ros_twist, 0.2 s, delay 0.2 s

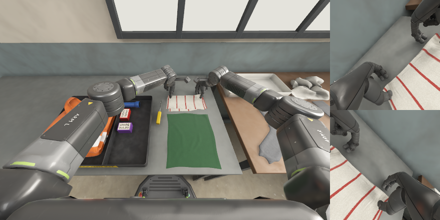R 633 -236 22, -14 -2 -99, 98 17 -14, 35, tips 15 22 124, 24 72 125, 6 72 125, -10 41 65, -22 40 59. L 634 -42 23, -14 2 -99, -98 17 14, 34, tips 15 -22 124, 24 -72 125, 6 -71 125, -10 -41 66, -21 -39 59. Base. Head 0 50. Camera 95 -2 562, 60 0 -80, 0 -100 0

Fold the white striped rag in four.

right_twist: {linear: {x: 0.010, y: -0.001, z: 0.001}, angular: {x: 0.00, y: -0.07, z: 0.00}}
right_gripper: {position: 0.034}
right_thumb: {thumb_x: 0.000, thumb_y: 0.000, thumb_z: 0.000}
right_index: {index_x: 0.000, index_y: 0.000, index_z: 0.000}
right_middle: {middle_x: 0.000, middle_y: 0.000, middle_z: 0.000}
right_ring: {ring_x: 0.000, ring_y: 0.000, ring_z: 0.000}
right_little: {little_x: 0.000, little_y: 0.000, little_z: 0.000}
left_twist: {linear: {x: 0.010, y: 0.000, z: 0.003}, angular: {x: 0.00, y: -0.06, z: 0.00}}
left_gripper: {position: 0.034}
left_thumb: {thumb_x: 0.000, thumb_y: 0.000, thumb_z: 0.000}
left_index: {index_x: 0.000, index_y: 0.000, index_z: 0.000}
left_middle: {middle_x: 0.000, middle_y: 0.000, middle_z: 0.000}
left_ring: {ring_x: 0.000, ring_y: 0.000, ring_z: 0.000}
left_little: {little_x: 0.000, little_y: 0.000, little_z: 0.000}
cmd_vel: {linear: {x: 0.000, y: 0.000}, angular: {z: 0.00}}
head: {pan: 0.00, tilt: 0.00}
